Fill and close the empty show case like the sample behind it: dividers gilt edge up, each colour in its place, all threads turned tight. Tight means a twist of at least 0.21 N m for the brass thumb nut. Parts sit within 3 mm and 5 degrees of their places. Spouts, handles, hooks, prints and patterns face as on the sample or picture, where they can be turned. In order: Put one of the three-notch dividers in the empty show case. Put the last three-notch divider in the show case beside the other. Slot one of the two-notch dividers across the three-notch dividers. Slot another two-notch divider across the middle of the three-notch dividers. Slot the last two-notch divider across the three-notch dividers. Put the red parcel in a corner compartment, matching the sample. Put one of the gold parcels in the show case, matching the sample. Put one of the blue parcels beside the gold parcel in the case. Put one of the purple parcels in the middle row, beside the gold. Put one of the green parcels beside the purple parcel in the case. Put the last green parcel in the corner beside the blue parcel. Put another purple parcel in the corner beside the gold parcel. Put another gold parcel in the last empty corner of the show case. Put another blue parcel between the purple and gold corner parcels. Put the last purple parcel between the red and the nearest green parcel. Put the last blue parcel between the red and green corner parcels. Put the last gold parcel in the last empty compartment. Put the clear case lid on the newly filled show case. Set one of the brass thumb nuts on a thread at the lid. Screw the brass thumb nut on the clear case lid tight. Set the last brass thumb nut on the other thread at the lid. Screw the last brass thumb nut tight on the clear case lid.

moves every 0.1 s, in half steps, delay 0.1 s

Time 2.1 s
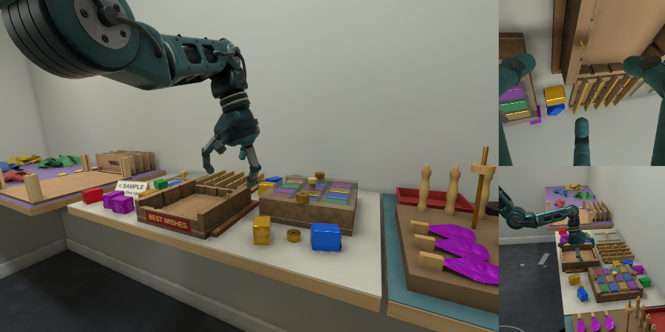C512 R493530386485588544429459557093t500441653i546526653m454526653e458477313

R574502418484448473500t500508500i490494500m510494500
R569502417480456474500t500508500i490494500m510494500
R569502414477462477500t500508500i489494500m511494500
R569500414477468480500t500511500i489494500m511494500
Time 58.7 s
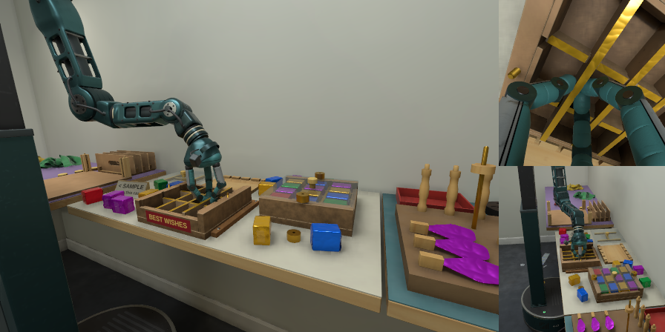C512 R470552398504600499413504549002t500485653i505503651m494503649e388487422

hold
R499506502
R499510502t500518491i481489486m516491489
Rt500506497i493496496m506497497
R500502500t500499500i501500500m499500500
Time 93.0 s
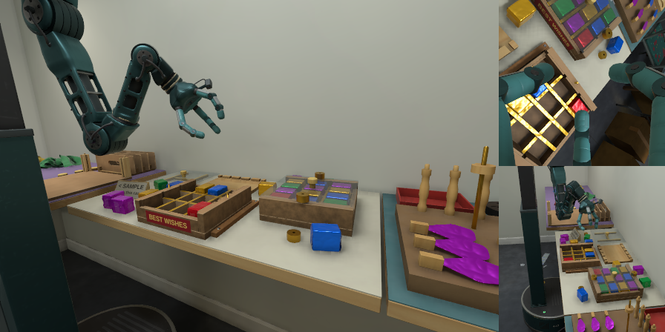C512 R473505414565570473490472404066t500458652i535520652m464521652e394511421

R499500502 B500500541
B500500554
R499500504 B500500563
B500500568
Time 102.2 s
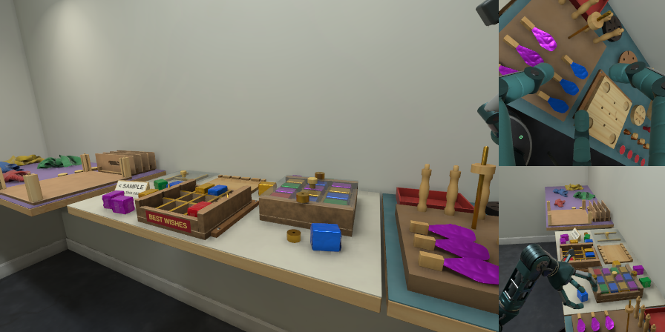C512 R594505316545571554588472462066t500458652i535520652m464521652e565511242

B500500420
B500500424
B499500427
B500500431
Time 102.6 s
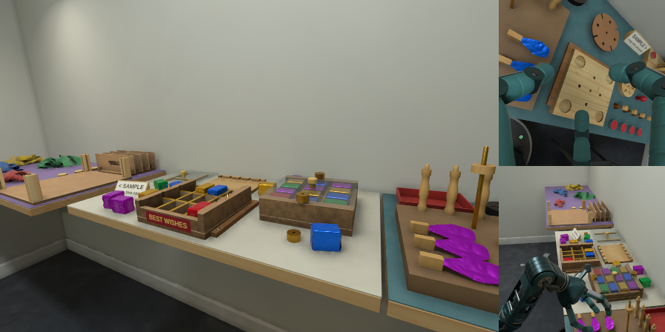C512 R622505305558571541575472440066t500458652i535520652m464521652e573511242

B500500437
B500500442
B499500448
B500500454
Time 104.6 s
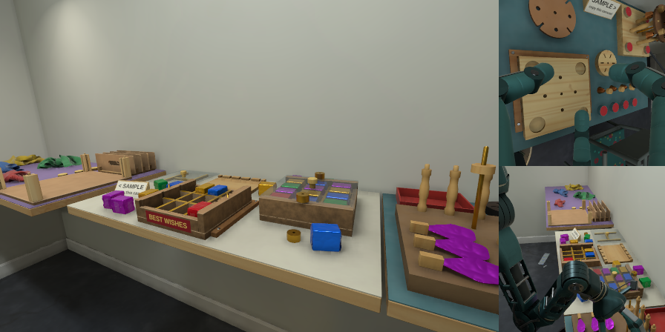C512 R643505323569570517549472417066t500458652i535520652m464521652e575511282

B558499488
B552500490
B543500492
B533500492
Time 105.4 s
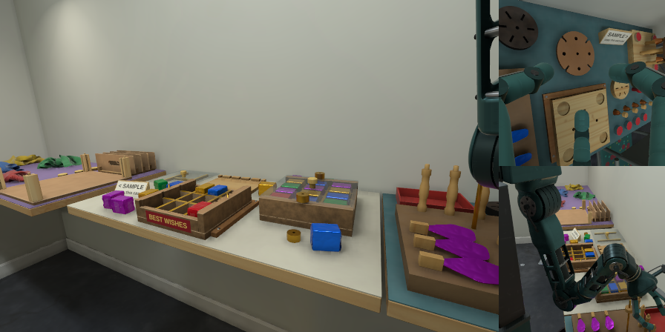C512 R644505349569571514546473415066t500458652i535520652m464521652e570511309

hold
hold
hold
hold
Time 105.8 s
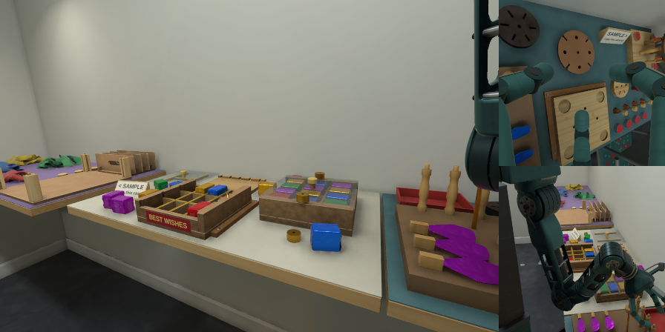C512 R640504347570570514545472415066t500458652i535520652m464521652e570511309

hold
hold
hold
R489490528502492494500t500502500i499500500m501499500
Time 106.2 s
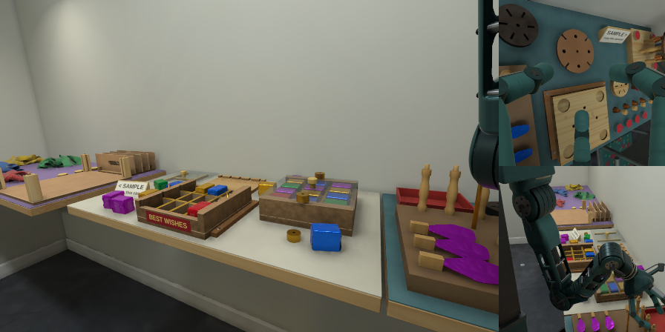C512 R641504347570570514545472415066t500458652i535520652m464521652e571511310

R472476547508484488500t500505500i496498500m504497500
R449474565509478487500
R432480576509472489500t500504500m504498500
R422482581509468489500t500503499i497498499m504498499
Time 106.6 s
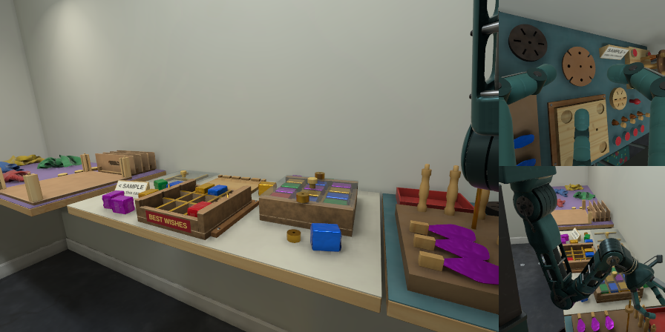C512 R634499358572564526554473420059t500462652i532519652m467519652e567512311

R416484578509468492500t500501500i499499501m501499500
R413486576510468495500t500503500i497498500m504498499
R413488573510470495500t500506499i493496499m507496498
R411490571508470497500t500500501i501500500m499500500
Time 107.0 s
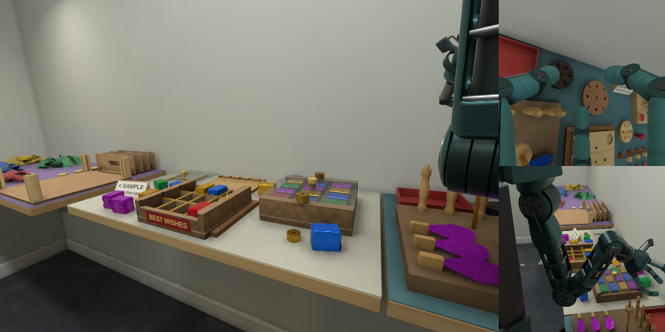C512 R618496377566559547570475433053t500465652i530517652m470517652e561513312

R410492573508472499500
R413494576507472501500t500496501i504502501
R416496578506474502500m498501501
R418498579503476503500
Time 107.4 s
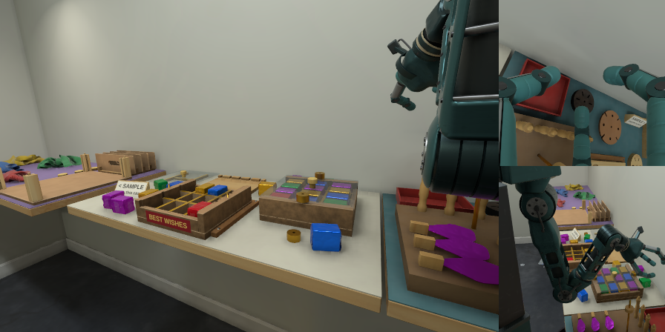C512 R597493395554555564583478449055t500464653i531518652m469518652e558512316

R418500579503478503500
R418500579503478503500
R416502578500480503500
R413502576497482503500
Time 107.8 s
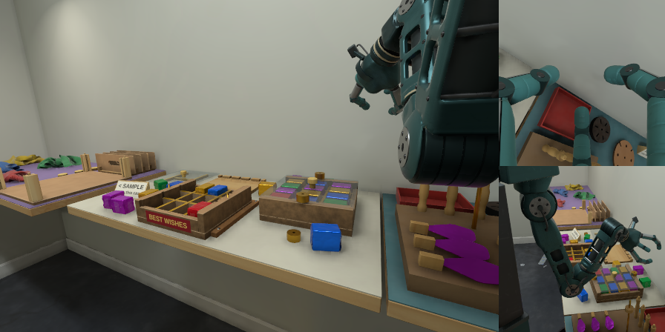C512 R581493409544554572590480460055t500464653i531518652m469518653e556510325

R412502574496482505500
R411506571493484505500
R410512570490484502500
R408522566486486501500
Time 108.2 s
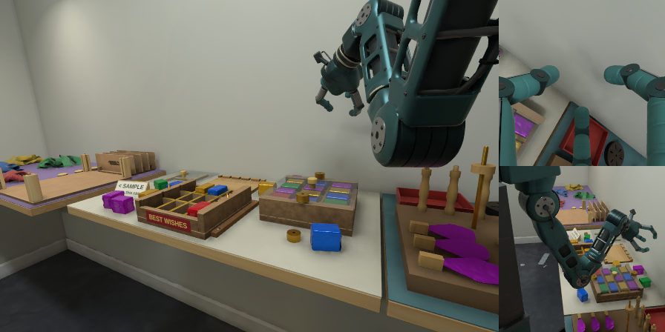C512 R560494427533560573595480474055t500464653i531518652m469518653e551506337

R411536560480488501500
R417556550476488500500
R429576539472490499500
R452594522467494498500
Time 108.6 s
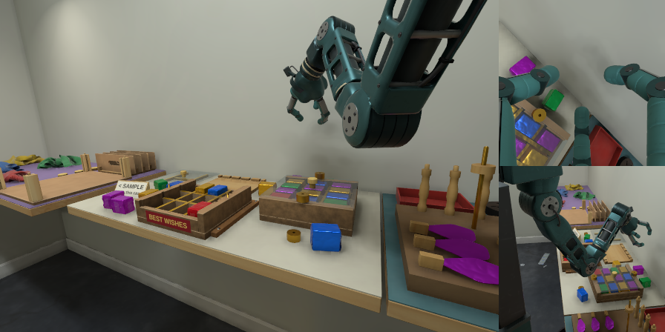C512 R545503438527570566596477484055t500464653i531518652m469518653e545501346

R472602508467498498500
R488590495473500498500
R498570490480500499500
R500540494489500501500
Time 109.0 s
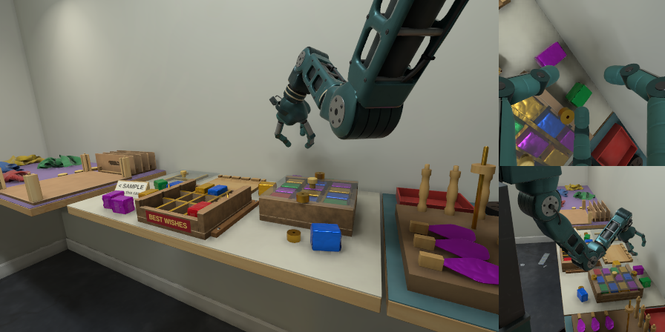C512 R540523438528582549596473491055t500464653i531518652m469518653e543499348

R497514497
hold
hold
hold
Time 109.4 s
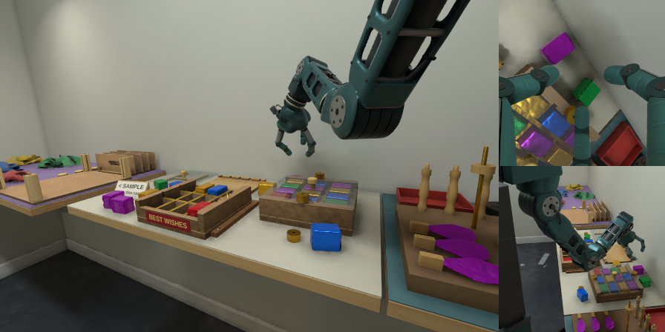C512 R540526438528584547596473491055t500464653i531518652m469518653e543499348

hold
R499504502
hold
R497504500
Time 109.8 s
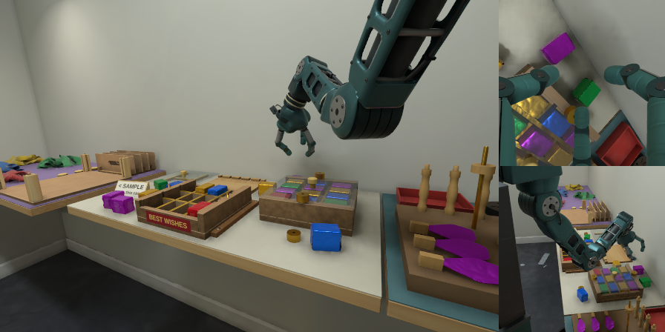C512 R540526438528584547596473491055t500464653i531518652m469518653e543499348

hold
hold
R497504516
R497510537
R498528560
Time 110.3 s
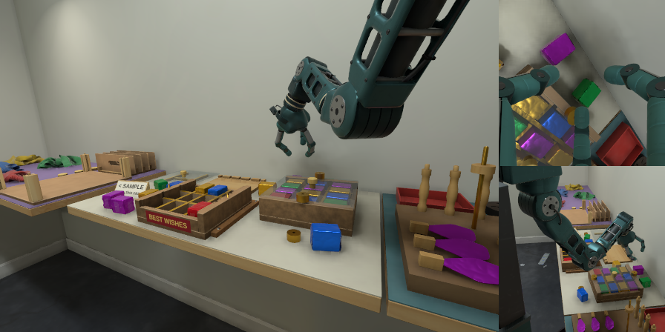C512 R540527440528584547596473491055t500464653i531518652m469518653e543497351

R496550571500502497500
R498564554
R498566527
R499544507
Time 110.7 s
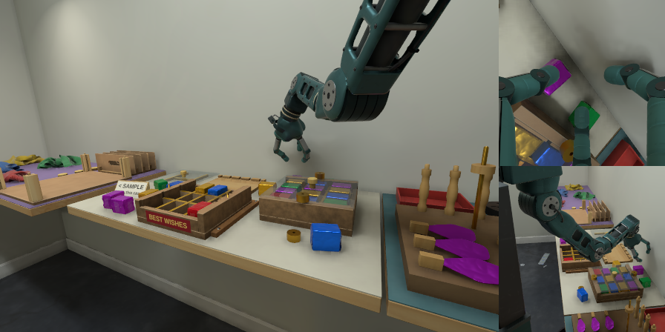C512 R540537452530584546595472490055t500464653i531518652m469518653e543491358

hold
hold
R497502500
R496506502
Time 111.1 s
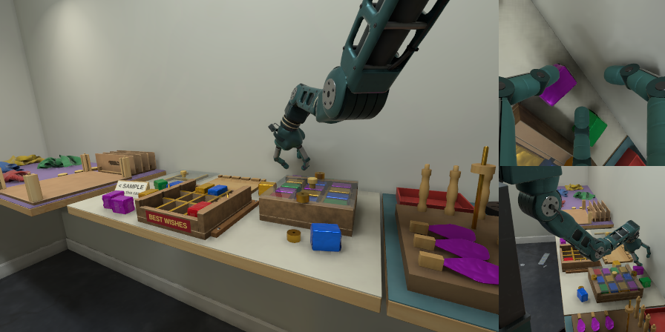C512 R540541452529583547596472490055t500464653i531518652m469518653e543491358

R496524502500498500500
R497542500500496500500
R500542500
R500532500t500503500i498499500m502499500
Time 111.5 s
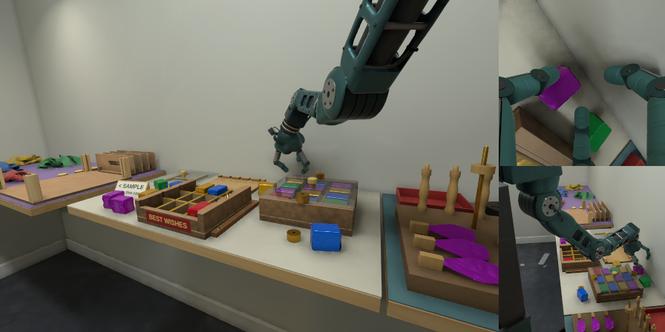C512 R540546452528584547596472492055t500464653i531518652m469518653e543491358

R497526500t500504499i496498499m504498499
R497522500t500508498i491495498m509495498
R497514500t500511497i487492496m513492496
Rt500501501i500500501m500500501
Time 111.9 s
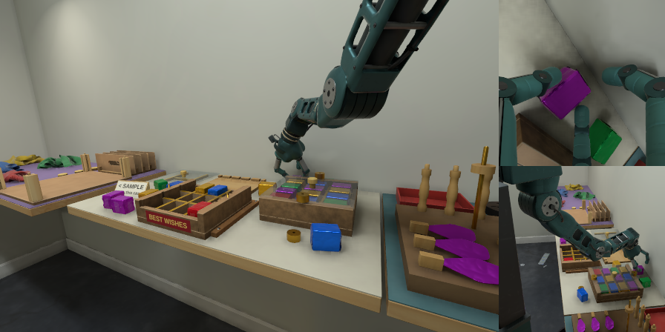C512 R540551453528584547596472492039t500471651i523513651m476514651e543491358

R498502499t500497501i499500502
Ri500500502
hold
Rt500504499i497498498m505497498
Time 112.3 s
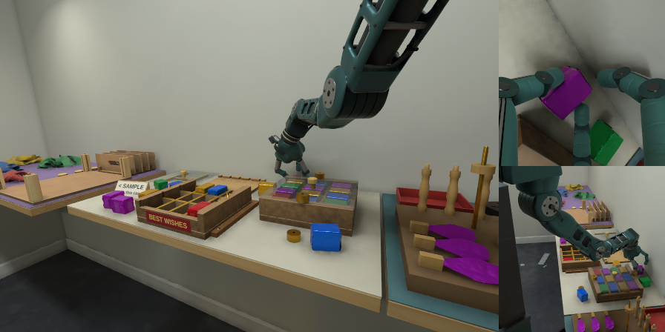C512 R540551453528584547596472492043t500468652i522513652m473516653e543491358

Rt500509498i494496497m510494497
Rt500504500i499500501m504498500
Rt500500501i500500501m501500500
Rt500504499i497498499m506497498
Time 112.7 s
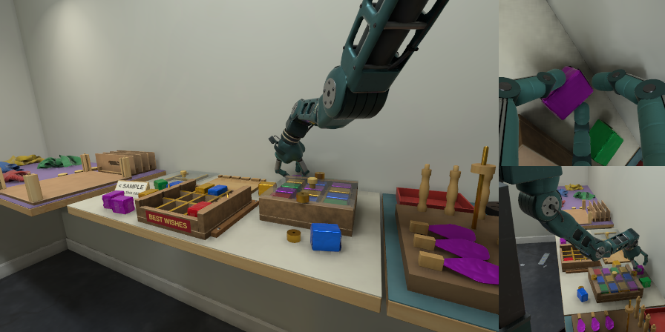C512 R540551453528584547596472492036t500471652i519511651m476514652e543491358

Rt500509497i490494495m512493495
R497500500t500510496i489494495m513493495
R497486500t500512496i491495496m514492495
R496466499
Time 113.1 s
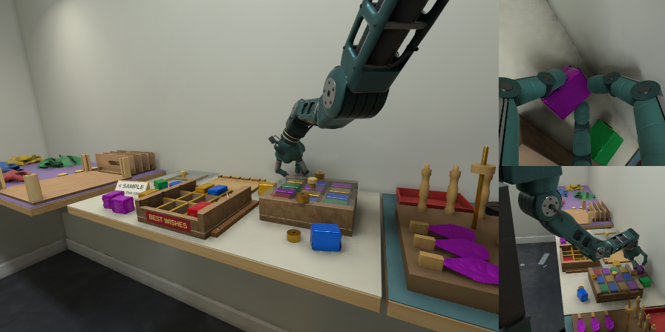C512 R540551453528584547596472492028t500472652i511506648m477513652e543491358

R488436495
R475414489499500502500m513492494
R449418474
R422436459
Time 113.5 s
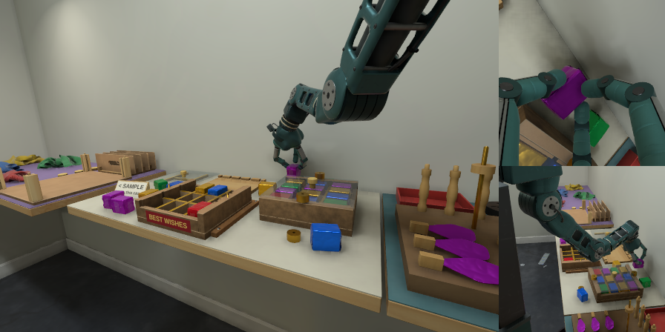C512 R536536451527584547596473492025t500472652i507504646m477513652e541492356

R401462449498498499500
R394482445
R393496444
R393502444
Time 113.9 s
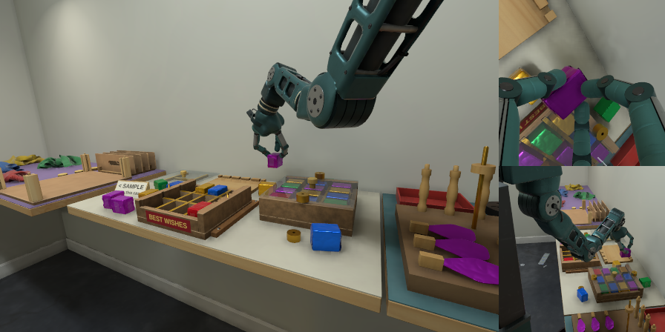C512 R515528439527584547596473493025t500472652i507504646m477513652e531496350

R391502445499498502500
R391504445
R391504445
R394504445
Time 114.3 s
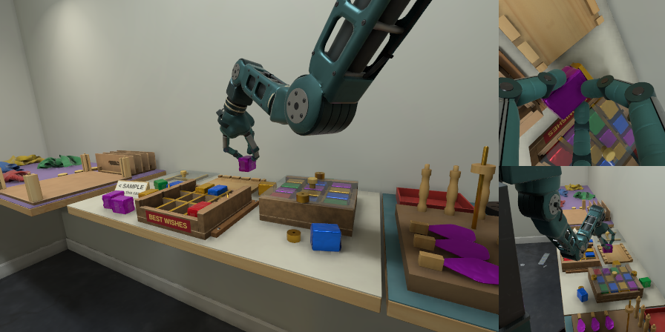C512 R489528425526584547596473494025t500472652i507504646m477513652e521497344

R393506447499498502500
R394510448
R396520449
R406534456
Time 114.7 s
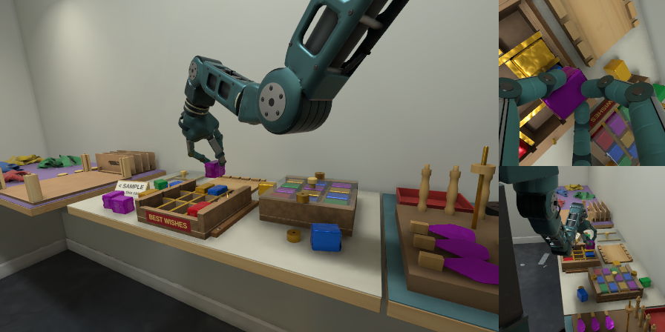C512 R466529412526585547596473495025t500472652i507504646m477513652e510494340

R439552473
R473558492
R495542503
R499518504499498502500
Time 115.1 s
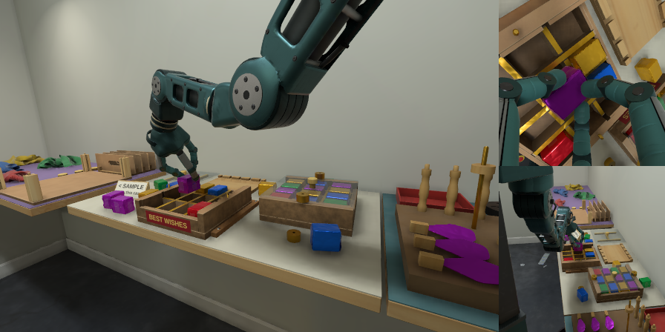C512 R457539408526585546596473495025t500472652i507504646m477513652e507493338

hold
hold
hold
hold
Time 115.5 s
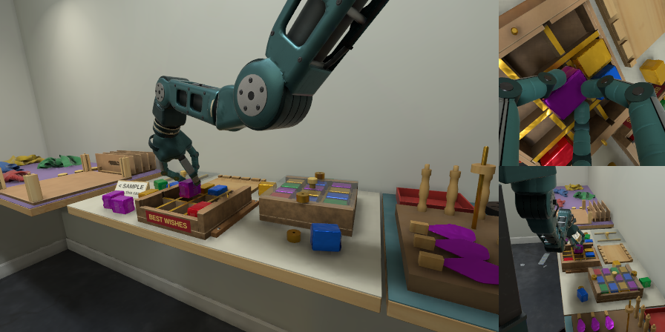C512 R457539408525585546596474496025t500472652i507504646m477513652e507493338

R496504505
R498506506
hold
R497504503
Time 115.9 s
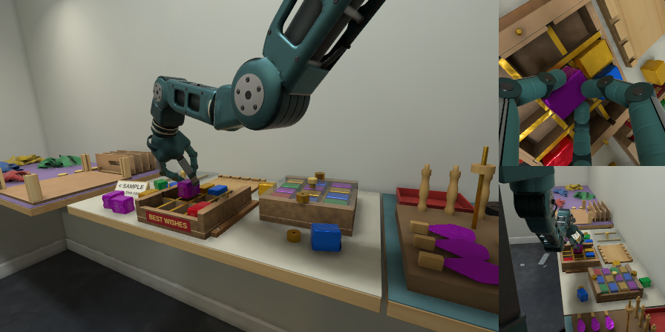C512 R457539408525585546596474496025t500472652i507504646m477513652e507493338

hold
hold
R499506502500502500500
R500508500500504500500
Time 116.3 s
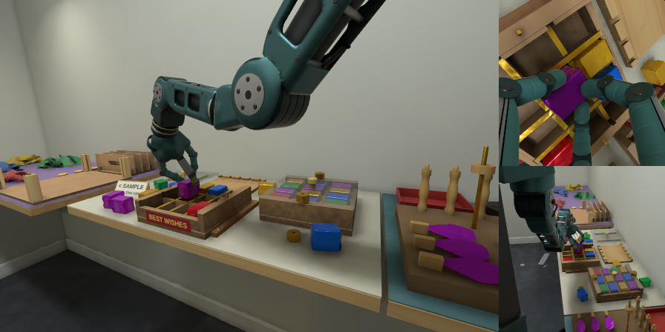C512 R457539408525585546596474495025t500472652i507504646m477513652e507493338

R500512500
R497516500
R496522502
R497524503
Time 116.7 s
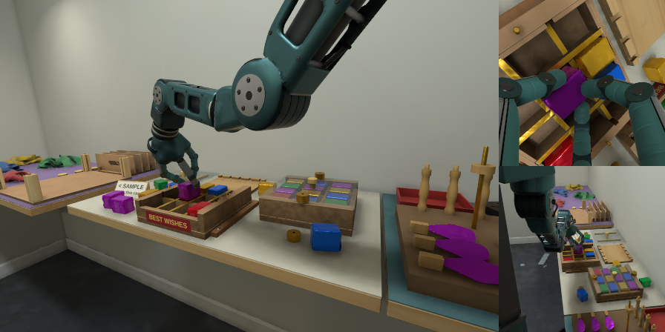C512 R457541408526585546596474494025t500472652i507504646m477513652e507493337

R497526503
R497526503
R499522504
R499518504
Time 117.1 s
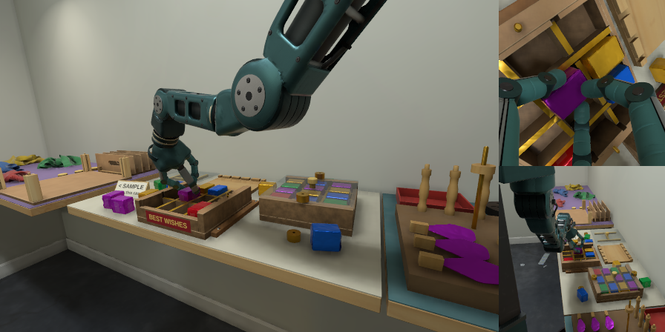C512 R457546408526585546596474494025t500472652i507504646m477513652e507493337

hold
hold
R497504503
hold
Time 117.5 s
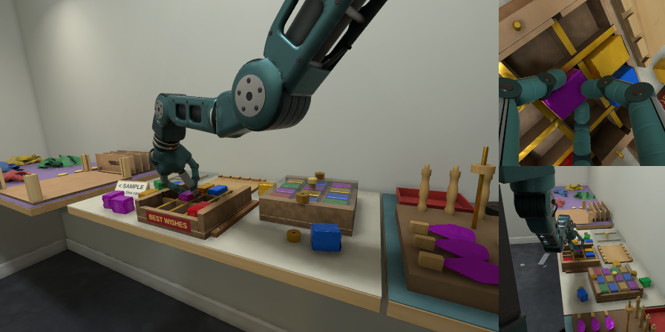C512 R457547408526585546596474494025t500472652i507504646m477513652e507494337

Rt500509497m509493496
Rt500503499m503498499
Rt500499500m499500500
Rt500499500i501501500
Rt500498500i502501500m499501500
